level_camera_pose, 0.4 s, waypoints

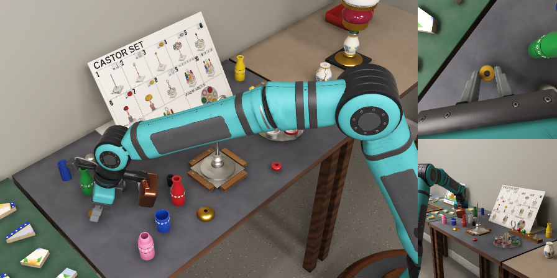R -306 975 838, -37 93 -4, -10 0 99, 28. Camera 1009, -1 66 75, 100 2 0
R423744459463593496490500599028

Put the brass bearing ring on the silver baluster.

R449716474463593496490500599019
